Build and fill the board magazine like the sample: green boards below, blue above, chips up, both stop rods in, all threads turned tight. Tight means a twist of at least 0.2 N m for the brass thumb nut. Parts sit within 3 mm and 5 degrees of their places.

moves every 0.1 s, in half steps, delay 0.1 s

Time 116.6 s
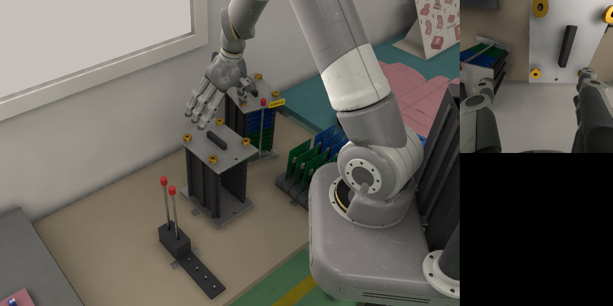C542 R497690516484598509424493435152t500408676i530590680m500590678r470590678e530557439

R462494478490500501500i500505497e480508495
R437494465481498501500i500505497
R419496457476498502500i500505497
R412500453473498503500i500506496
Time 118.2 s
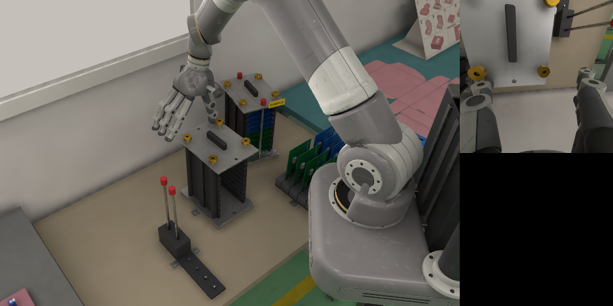C542 R475697506482597484427476436152t500407676i530587682m500590678r470590678e520567447

R544498477e517480487
R530498457t500501500e512476475
R503500451t500502501e504478473
R479500453e495486474
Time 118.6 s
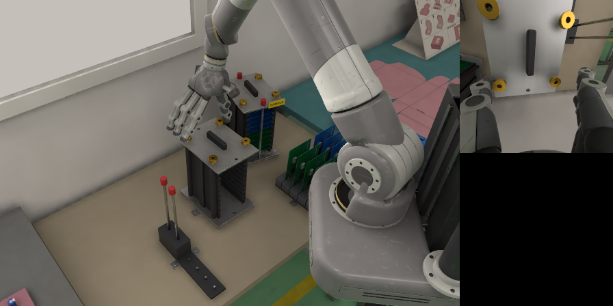C542 R485696503481597484427475436152t500405675i530587682m500590678r470590678e525563445

R459500471t500503502e485500482
R447500492t500505502e478512494
R451498520t500505502e477520507
R461500547
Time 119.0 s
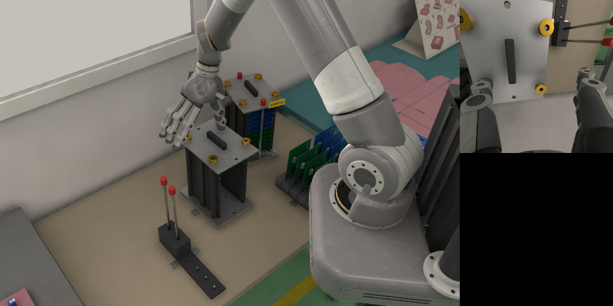C542 R479697495482597484425476438152t500406675i530587682m500590678r470590678e522563441

R491502555
R520500549
R541498529t500496498
R553500508t500494498
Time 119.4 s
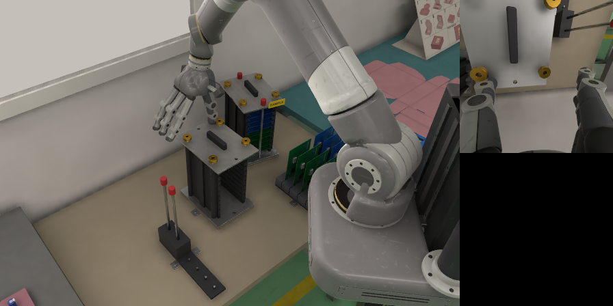C542 R475696505482597484427475437152t500413678i530587682m500590678r470590678e520567446

R549500480500502500500t500493497
R535500456t500495498
R505498447
R479500453
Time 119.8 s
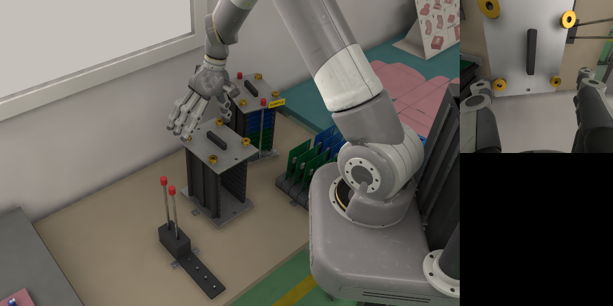C542 R485696503481597484427475436152t500405675i530587682m500590678r470590678e525563445

R459500471t500502501
R448498493t500504502
R450498522t500505502
R461500547t500504502e477528519
